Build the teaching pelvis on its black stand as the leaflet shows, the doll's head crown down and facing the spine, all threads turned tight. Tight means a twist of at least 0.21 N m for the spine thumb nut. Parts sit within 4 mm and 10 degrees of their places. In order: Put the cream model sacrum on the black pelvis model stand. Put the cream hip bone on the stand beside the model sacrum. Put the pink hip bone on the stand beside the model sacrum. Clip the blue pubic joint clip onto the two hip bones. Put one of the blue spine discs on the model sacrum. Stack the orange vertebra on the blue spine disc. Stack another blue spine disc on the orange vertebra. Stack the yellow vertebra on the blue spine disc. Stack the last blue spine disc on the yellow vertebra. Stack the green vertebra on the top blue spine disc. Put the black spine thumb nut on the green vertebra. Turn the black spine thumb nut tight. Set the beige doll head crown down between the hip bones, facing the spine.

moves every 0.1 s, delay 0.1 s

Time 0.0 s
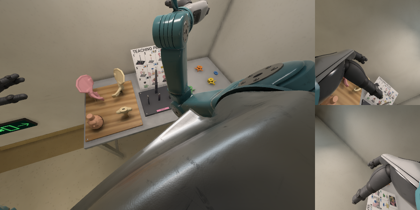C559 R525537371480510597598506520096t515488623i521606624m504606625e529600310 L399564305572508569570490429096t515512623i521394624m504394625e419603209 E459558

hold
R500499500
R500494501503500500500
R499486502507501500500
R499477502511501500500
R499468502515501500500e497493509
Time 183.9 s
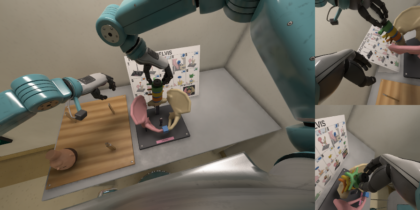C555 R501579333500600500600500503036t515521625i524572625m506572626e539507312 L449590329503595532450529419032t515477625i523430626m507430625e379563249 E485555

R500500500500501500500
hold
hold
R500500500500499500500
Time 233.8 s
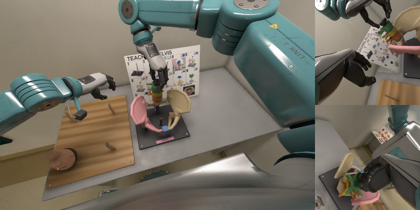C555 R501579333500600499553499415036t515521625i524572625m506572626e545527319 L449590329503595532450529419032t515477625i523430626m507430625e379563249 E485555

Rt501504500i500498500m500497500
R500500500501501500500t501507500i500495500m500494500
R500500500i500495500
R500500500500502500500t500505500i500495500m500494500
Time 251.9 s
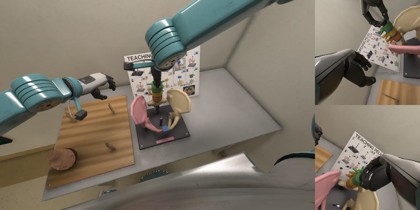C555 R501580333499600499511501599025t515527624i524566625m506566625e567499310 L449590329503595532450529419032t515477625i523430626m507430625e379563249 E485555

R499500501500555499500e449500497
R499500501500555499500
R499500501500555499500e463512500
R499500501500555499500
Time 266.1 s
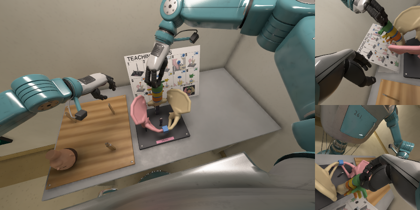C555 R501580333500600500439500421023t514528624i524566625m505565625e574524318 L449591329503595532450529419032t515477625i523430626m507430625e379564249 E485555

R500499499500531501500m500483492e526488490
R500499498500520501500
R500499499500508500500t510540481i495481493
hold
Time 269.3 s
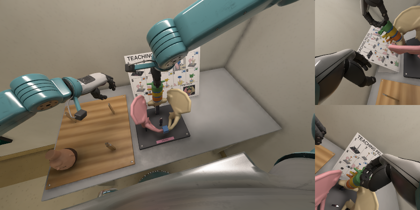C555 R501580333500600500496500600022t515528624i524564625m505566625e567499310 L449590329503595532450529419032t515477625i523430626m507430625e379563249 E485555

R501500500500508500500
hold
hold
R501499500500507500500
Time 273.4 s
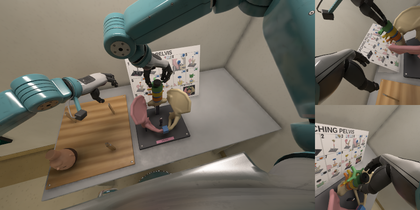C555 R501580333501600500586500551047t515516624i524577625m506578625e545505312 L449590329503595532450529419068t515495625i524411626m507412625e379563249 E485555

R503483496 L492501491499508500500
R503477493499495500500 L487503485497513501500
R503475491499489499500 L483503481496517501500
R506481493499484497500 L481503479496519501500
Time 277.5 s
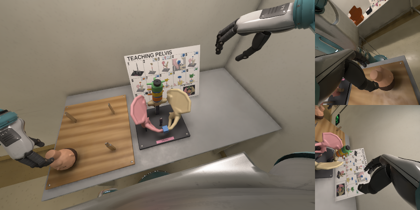C555 R557550332499594533414482548047t515516624i524577625m506578625e631538267 L401606273500600502430499571059t515490625i523415626m507417625e368551226 E485555

L500517501t500497500m500503500
L500512500t500502500i500501500m500501500
L500506500t501495499i500503499m500504499
L500502500t500499500i500501500m500501500
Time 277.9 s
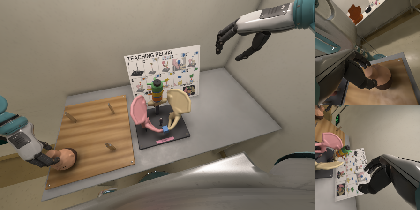C555 R557550332499594533414482548047t515516624i524577625m506578625e631538267 L401614273500600501430499571046t515485625i523423626m507424625e369554226 E485555

Lt500496500i500503500m500502500
Lt500499500i500499500m500499500
Lt500498500i500503500m500502500
Lt500495500i500506500m500505500
Li500505500
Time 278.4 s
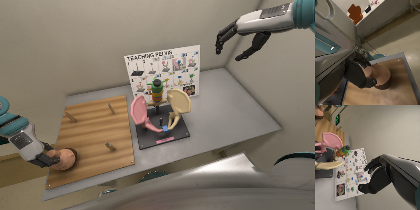C555 R557550332499594533414482548047t515516624i524577625m506578625e631538267 L401614273500600502430499571041t515482624i523425626m507425625e369554227 E485555

Lt500495500i500506500m500505500
Lt500496500i500506500m500505500
Lt500496500i500506500m500505500
Lt500501500i500501500m500505500
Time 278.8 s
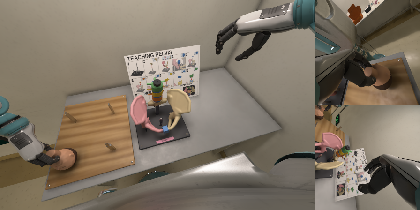C555 R557550332499594533414482548047t515516624i524577625m506578625e631538267 L401614273500600502430499571029t515477625i524432626m506432625e369554226 E485555

Lt500496499i500503499m500501499
Lt501488497i499506498m500503498
Lt501481496i499508498m500505498
L500499500i499508498
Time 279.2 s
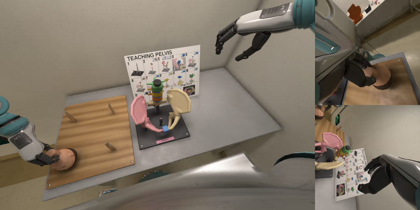C555 R557550332499594533414482548047t515516624i524577625m506578625e631538267 L401614273500600502430499571027t515476624i524434626m506434625e369554226 E485555

L500492500t502483496i499509498m499507498
L500484500i499510497
L500477500
L500474500t502483495i498511497m500508497
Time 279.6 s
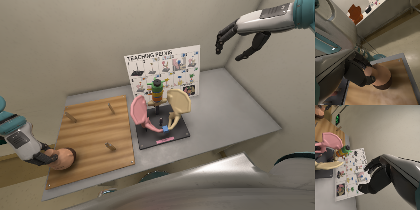C555 R557550332499594533414482548047t515516624i524577625m506578625e631538267 L401611273500600502430499571025t515474624i524434626m506434625e369553226 E485555

L500477500t502482495i498511497
L500484500
L500492500m500507497
L500497500
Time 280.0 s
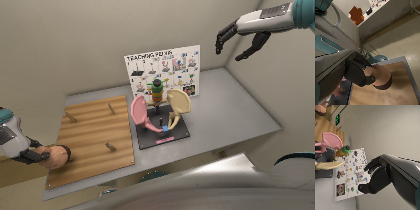C555 R557550332499594533414482548047t515516624i524577625m506578625e631538267 L401602273500600502430499571025t515474624i524434626m506435625e368550226 E485555

L500499500
hold
L500499500500499500500
L501494500500496500500
L504488501500492500500
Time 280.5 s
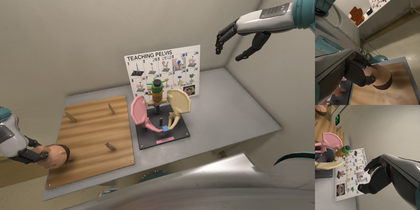C555 R557550332499594533414482548047t515516624i524577625m506578625e631538267 L401601273500600502430499571025t515474624i524434626m506435625e368550226 E485555

L513483504500487500500
L524481507500483500500
L531480509500481500500
L533480509500480499500e500494504
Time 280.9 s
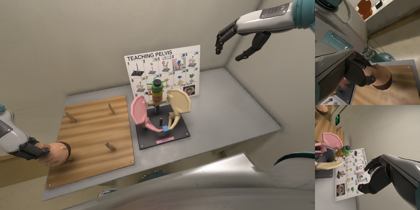C555 R557550332499594533414482548047t515516624i524577625m506578625e631538267 L407595275499600502418498557025t515474624i524434626m506435625e368549225 E485555

L534481509500480499500e500494504
L534481510500480500500e501495508
L535481510500480499500
L535481510500480499500
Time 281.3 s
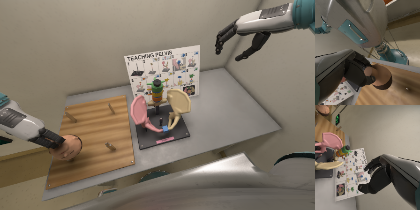C555 R557550332499594533414482548047t515516624i524577625m506578625e631538267 L421587279498600501405498531025t515474624i524434626m506435625e368547227 E485555

L535481510500480499500
L536481511500481500500
L536481511500481499500
L536481510500480499500
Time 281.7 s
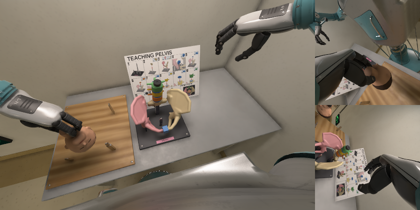C555 R557550332499594533414482548047t515516624i524577625m506578625e631538267 L436579283498600501400498502025t515474624i524434626m506435625e369546234 E485555

L536481510500480499500
L536481510500480500500
L536482511500480500500e512485531
L536482510501480499500
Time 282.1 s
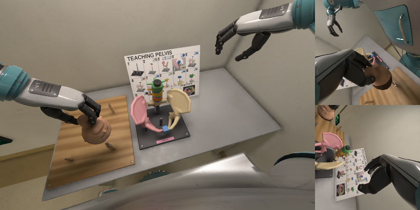C555 R557550332499594533414482548047t515516624i524577625m506578625e631538267 L452571287498600500404498473025t515474624i524434626m506435625e373543245 E485555

L535482510501480499500
L534483510500480499500
L534484511500480499500
L533485510500480500500t503482495i498512496
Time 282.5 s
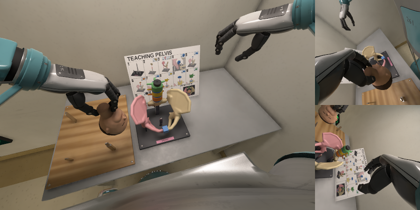C555 R557550332499594533414482548047t515516624i524577625m506578625e631538267 L465564291498600500413499450025t515474624i524434626m506435625e381536260 E485555

L532486509500480500500
L531488509500480499500
L530489510500480499500
L529490510501480500500
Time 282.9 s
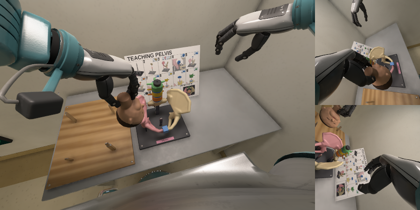C555 R557550332499594533414482548047t515516624i524577625m506578625e631538267 L481558295499600499434498424025t515474624i524434626m506435625e394527273 E485555

L528492510501480500500
L526494509500480500500
L524496509500480499500
L523497509501480499500
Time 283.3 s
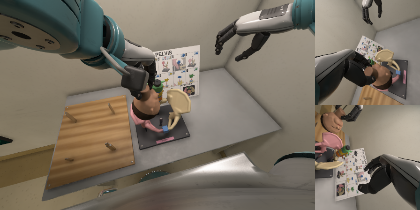C555 R557550332499594533414482548047t515516624i524577625m506578625e631538267 L493554300499600499460498409025t515474624i524434625m506435625e411518281 E485555

L522499508501481500500e536484507
L520502508500481500500
L518505508500480500500e534487503
L515508508500480500500e531481498
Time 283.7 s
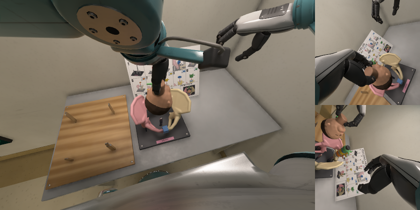C555 R557550332499594533414482548047t515516624i524577625m506578625e631538267 L502554303500600499488499401025t515474624i524434625m506435625e426511285 E485555

L512511507501481500500e529478494
L509515507501481500500e527486496
L505520508500481500500e523499501
L501525507500480500500e521508504
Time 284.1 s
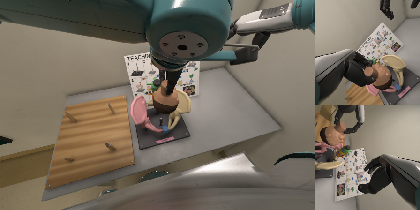C555 R557550332499594533414482548047t515516624i524577625m506578625e631538267 L507558306500600499513499401025t516474624i524434625m506435625e439504284 E485555

L498530506500480500500e518517507
L497531506501481500500e516521508
L497531506501481500500
L497531506500481500500
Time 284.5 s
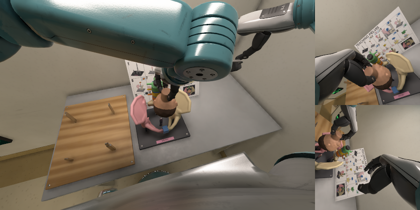C555 R557550332499594533414482548047t515516624i524577625m506578625e631538267 L508571309500600499545499411025t516474624i524434625m506435625e447510286 E485555

L497531506500481500500e511529507
L497529505500482500500e511532507
L497523504500486500500e506527505
L498515503501491500500e503519503
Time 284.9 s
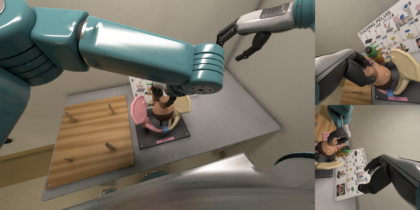C555 R557550332499594533414482548047t515516624i524577625m506578625e631538267 L506584312500600499568499427025t516474624i524434625m506435625e453522289 E485555

L499507501e502509501
hold
hold
L500500499500500500500
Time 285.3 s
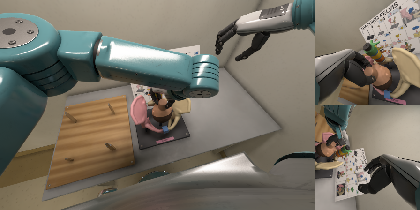C555 R557550332499594533414482548047t515516624i524577625m506578625e631538267 L506589313500600499574499433025t516474624i524434625m506435625e454527289 E485555

L500501501
L499506503499501500500e497511502
L499512505499502499500e495519503
L498515506499502499500t502482495m500506498e495518502
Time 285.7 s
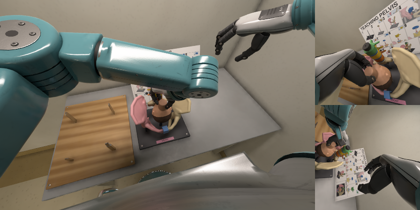C555 R557550332499594533414482548047t515516624i524577625m506578625e631538267 L506590313500600499573499432025t516474624i524434625m506435625e453529290 E485555

L499514504e497516501
L500512501500501500500e499515501
L500510500e499513501
L500506500
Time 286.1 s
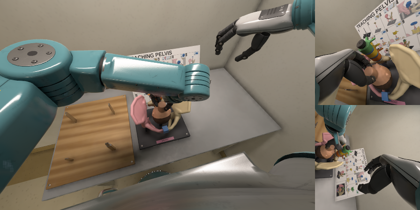C555 R557550332499594533414482548047t515516624i524577625m506578625e631538267 L505596315501600498572498431025t515474624i524434625m506435625e452536291 E485555

hold
hold
hold
L500508500e500511500
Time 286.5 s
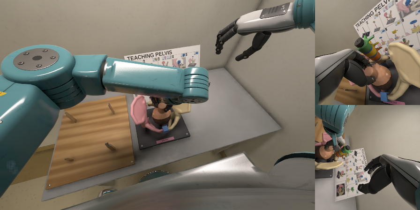C555 R557550332499594533414482548047t515516624i524577625m506578625e631538267 L505597315501600498572498430025t515474624i524434625m506435625e452538291 E485555

L500515500e500520499
L500516500e500518499
L500512500
L500507500
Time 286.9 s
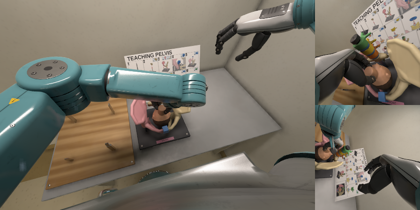C555 R557550332499594533414482548047t515516624i524577625m506578625e631538267 L505602315501600498572498431025t515474624i524434625m506435625e452544290 E485555

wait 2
Lt501486497i498509498m500504499
L500501500t500495499i499503499m500502499
Lt500501500i500499500m500499500
Lt500501500i500499500m500499500
Lt500502500i500498500m500498500
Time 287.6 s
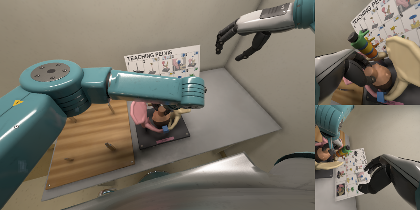C555 R557550332499594533414482548047t515516624i524577625m506578625e631538267 L505604315501600498572498430027t515476624i524433626m506434625e452545290 E485555

Lt500502500i500498500m500497500
Lt500505500i500493500m500494500
Lt500510500i500489500m500489500
Lt500508500
hold
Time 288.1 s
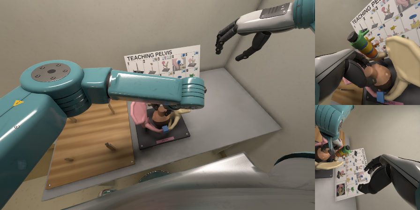C555 R557550332499594533414482548047t515516624i524577625m506578625e631538267 L505604315501600498572498430040t515481625i524426626m506427625e452545290 E485555

hold
hold
L500499500
L499491500
L499482499500501500500
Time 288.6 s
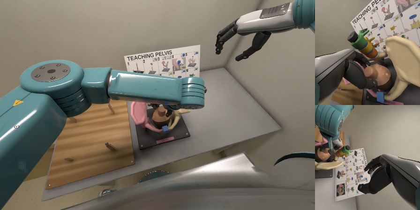C555 R557550332499594533414482548047t515516624i524577625m506578625e631538267 L505604315501600498572498430050t515486624i524421626m506421625e452545290 E485555

L499474497500506501500
L499469495499511502500
L499469493499515503500
L498472493500518503500e489471500
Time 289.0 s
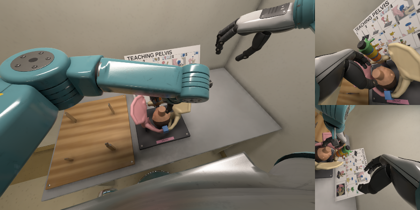C555 R557550332499594533414482548047t515516624i524577625m506578625e631538267 L505594314500600498566498425050t515486624i524421626m506421625e450539291 E485555

L494475495500519503500e487464498
L489478498500518504500
L485480500500518504500
R500500500 L483481502500518503500
